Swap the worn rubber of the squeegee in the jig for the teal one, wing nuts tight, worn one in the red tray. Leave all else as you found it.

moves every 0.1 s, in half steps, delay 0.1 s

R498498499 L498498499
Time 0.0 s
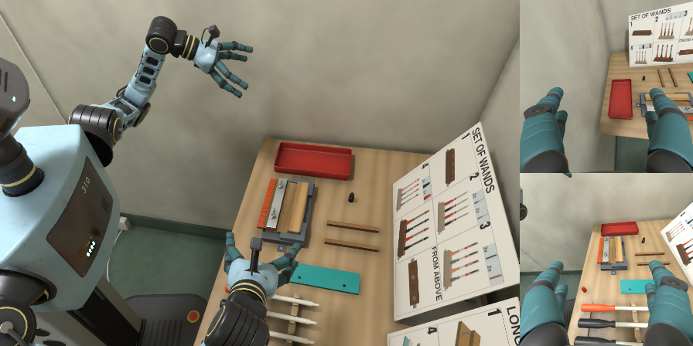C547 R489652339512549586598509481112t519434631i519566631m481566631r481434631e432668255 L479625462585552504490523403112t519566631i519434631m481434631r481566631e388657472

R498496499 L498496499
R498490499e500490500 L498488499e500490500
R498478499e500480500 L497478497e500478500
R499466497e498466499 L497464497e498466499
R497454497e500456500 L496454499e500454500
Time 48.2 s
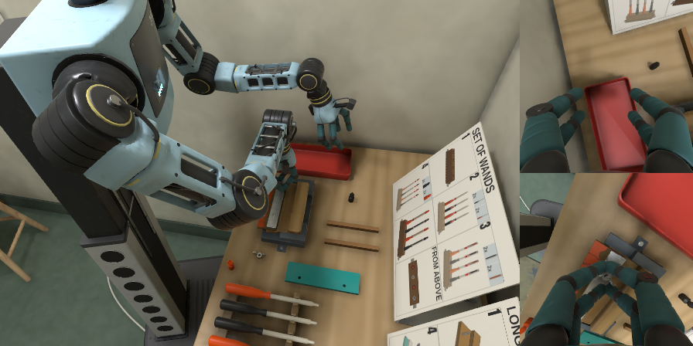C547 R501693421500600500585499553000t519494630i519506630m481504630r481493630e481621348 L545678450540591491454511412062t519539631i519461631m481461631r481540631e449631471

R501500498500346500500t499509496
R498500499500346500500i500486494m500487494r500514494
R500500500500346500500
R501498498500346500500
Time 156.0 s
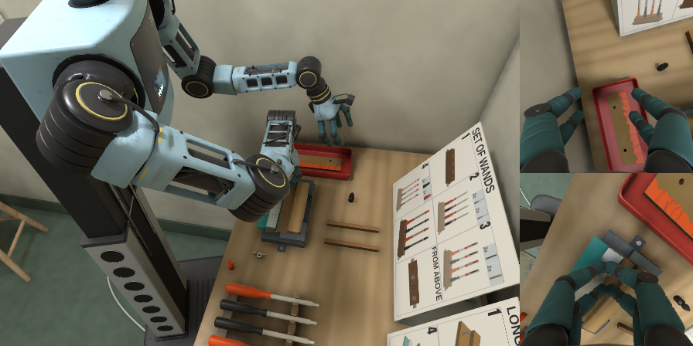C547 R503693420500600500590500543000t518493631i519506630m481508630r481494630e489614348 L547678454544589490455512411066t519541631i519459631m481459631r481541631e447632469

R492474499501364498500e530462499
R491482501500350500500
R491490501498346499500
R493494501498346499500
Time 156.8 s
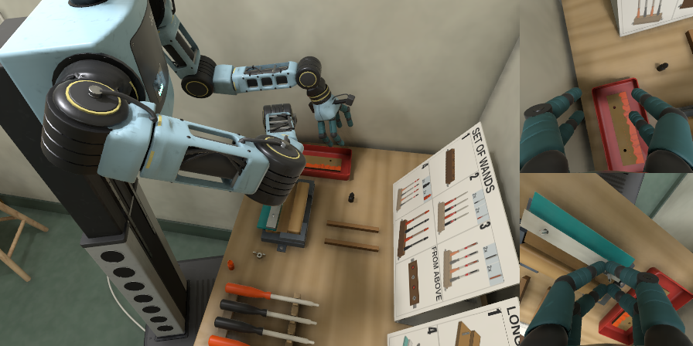C547 R501689421500600501445500583000t518493630i519506630m481507631r481494630e497604350 L547678454544589490455512411066t519541631i519459631m481459631r481541631e447632469

R499498497498348499500
R497498497498348499500
R498498499500348500500e509474514
R496508499500382500500
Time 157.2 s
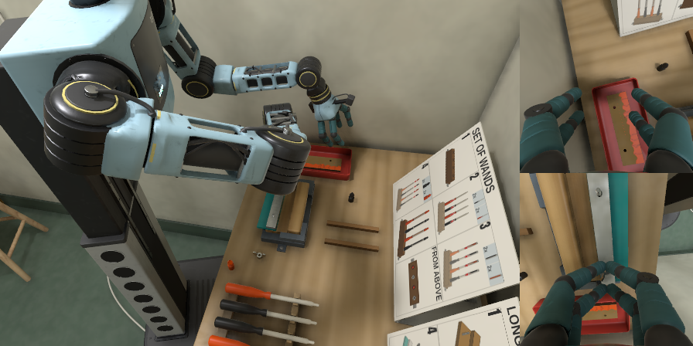C547 R501689421500600500400500510000t518493630i519506630m481507631r481494630e498600352 L547678454544589490455512411066t519541631i519459631m481459631r481541631e447633469

R499526497500448500500
R499532497500498500500
R499524497
Ri500497499
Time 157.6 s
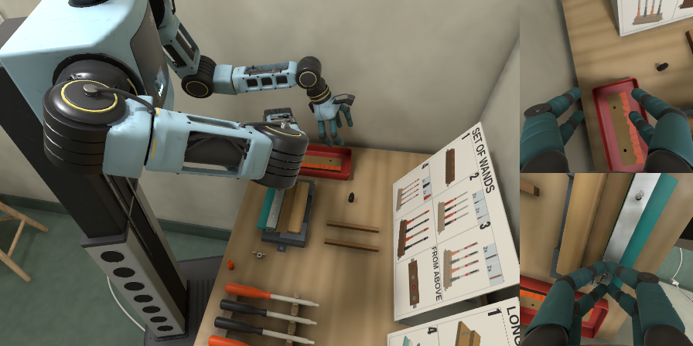C547 R501693421500600500401500489000t518493630i519506630m481507631r481494630e497601353 L547678454544589490455512411066t519541631i519459631m481459631r481541631e447632469

R496502499500504500500
hold
hold
R499498497
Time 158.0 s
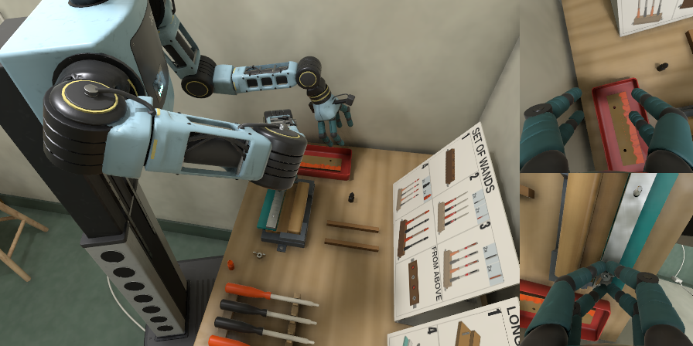C547 R501694421500600500400500491000t518493630i519506630m481507631r481494630e497601354 L547678454544589490455512411066t519541631i519459631m481459631r481541631e447632469

Re493516491
Re485534483
Re476548480
R498500499501520498500e471548480
R499500497501564498500
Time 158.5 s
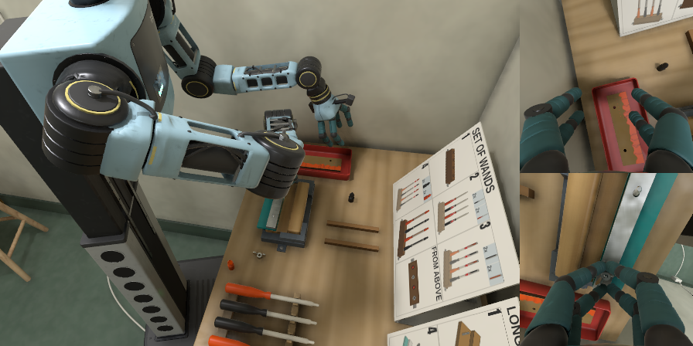C547 R501693421499600500400500491000t518493630i519506630m481507631r481494630e494608351 L547678454544589490455512411066t519541631i519459631m481459631r481541631e447632469

R498500499501604498500
R499500497500630500500
R499500497500638500500m500497498
R499500497500640500500
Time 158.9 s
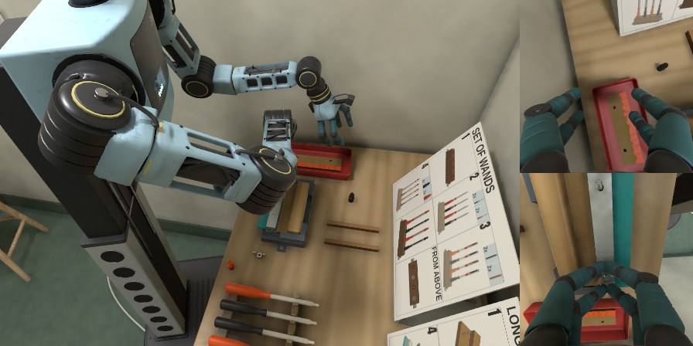C547 R501694421500600500407500538000t518493630i519506630m481507631r481494630e491612349 L547678454544589490455512411066t519541631i519459631m481459631r481541631e447632469

R499500497500642500500
R499500497500642500500
R497500497501642498500e477522497
R496500499501640498500
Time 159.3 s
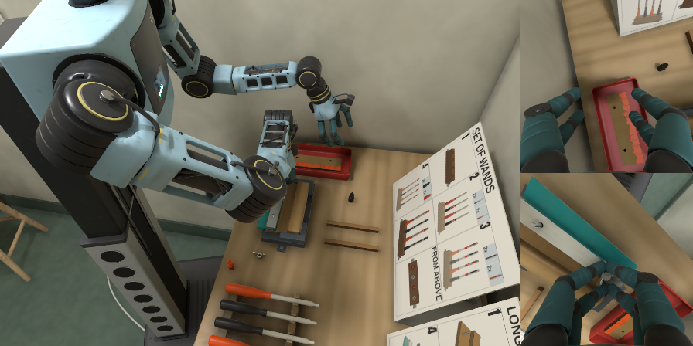C547 R501694421500600500474500597000t518493630i519506630m481508630r481495630e486618348 L547678454544589490455512411066t519541631i519459631m481459631r481541631e447632469

R496500499501640498500r500502499
R498498499502640501500
R498498499502642501500t500503499
R499498497500642500500
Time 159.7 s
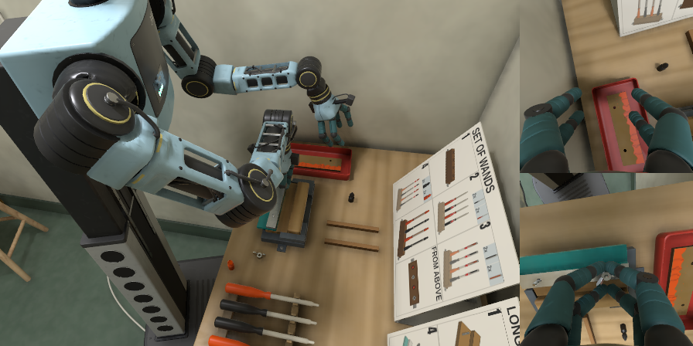C547 R501694421500600500544500590000t518493630i519506630m481508630r481495630e482621348 L547678454544589490455512411066t519541631i519459631m481459631r481541631e447632469

R497500497501634498500
R497500497501616498500t500502499e473518504
R496500499501592498500
R498500499500564500500
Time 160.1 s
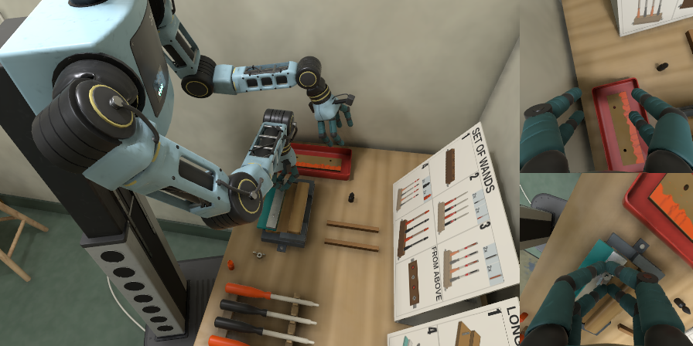C547 R501694421500600500596500527000t518493630i519506630m481508630r481495630e476625349 L547678454544589490455512411066t519541631i519459631m481459631r481541631e447632469

R498500499500544500500
R499498497500496500500
Rm500497499
hold
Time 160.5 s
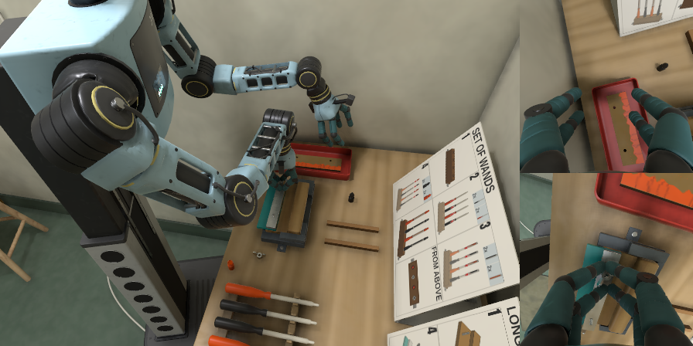C547 R501693421500600500600500509000t518493630i519506630m481508630r481495630e475625350 L547678454544589490455512411066t519541631i519459631m481459631r481541631e447632469

Rr500502499
hold
R498500499500502500500
R496500499500514500500
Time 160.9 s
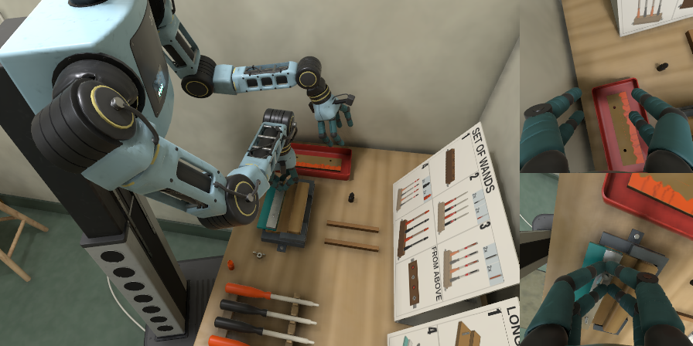C547 R501693420500600500599500513000t518493630i519506630m481508630r481494630e475625350 L547678454544589490455512411066t519541631i519459631m481459631r481541631e447632469

R496502499500530500500
R496500499500544500500m500497499
R498500499501550498500
R498500499501552498500
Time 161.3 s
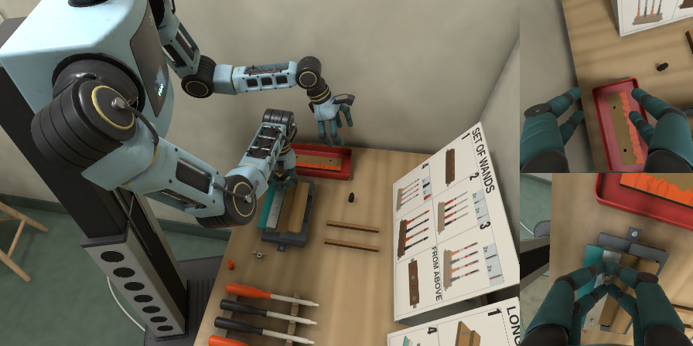C547 R501694421500600500600500496000t518493630i519505630m481508630r481495630e473626350 L547678454544589490455512411066t519541631i519459631m481459631r481541631e447632469

R499500497500552500500
R499500497500552500500
R499500497500552500500
R499500497500542500500
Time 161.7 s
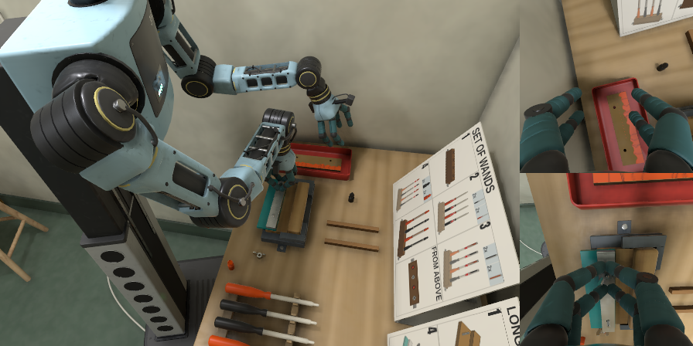C547 R501694421500600500594500467000t518492630i519505630m481508630r481495630e470628351 L547678454544589490455512411066t519541631i519459631m481459631r481541631e447632469

R497500497500532500500t500502499
R497500497500524500500
R497500497501520498500
R497500497501518498500i500499499
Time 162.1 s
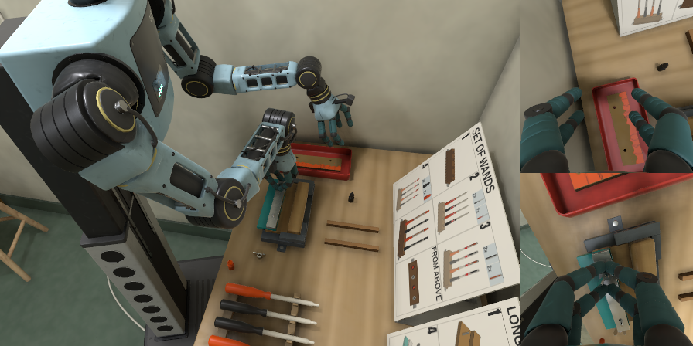C547 R501694421500600500587500450000t518492630i519505630m481508630r481495630e469628352 L547678454544589490455512411066t519541631i519459631m481459631r481541631e447632469

R497500497500518500500
R499498497500498500500
hold
hold
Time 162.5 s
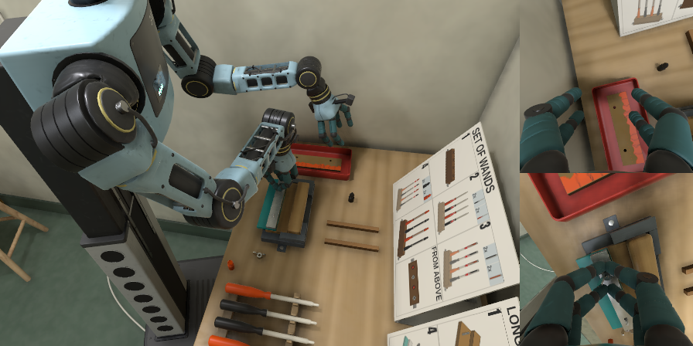C547 R501694421500600500584500446000t518492630i519505630m481508630r481495630e468628352 L547678454544589490455512411066t519541631i519459631m481459631r481541631e447632469

hold
hold
R499498497500468500500
R499494497500432500500
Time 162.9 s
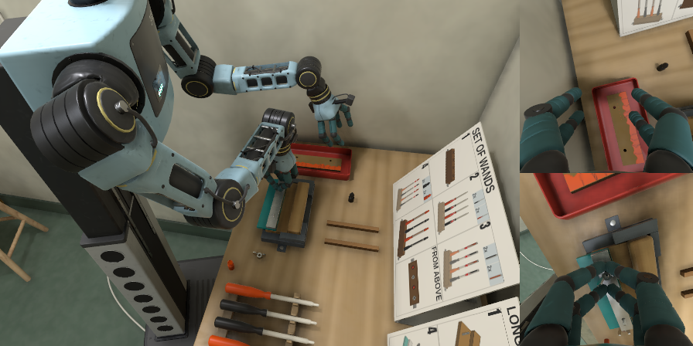C547 R501694421500600500586500449000t518492630i519505630m481508630r481495630e469628352 L547678454544589490455512411066t519541631i519459631m481459631r481541631e447632469

R499476497500398500500
R498462495501384496500
R493460476510398487500t500498500i500502500m500500499r500498500e531494433
R483470450519420475500t500492501i500509501m500507501r500491501
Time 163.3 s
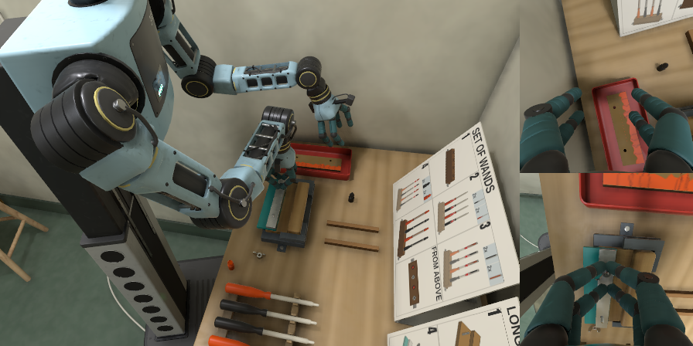C547 R501691420501600500600499494000t518493630i519506630m481508630r481494630e472627349 L547678454544589490455512411066t519541631i519459631m481459631r481541631e447632469

R473484416528434462500t500488501i500513501m500512501r500487501
R465494393531434454500r500488501
R460498379525430454500
R457498375514428460500
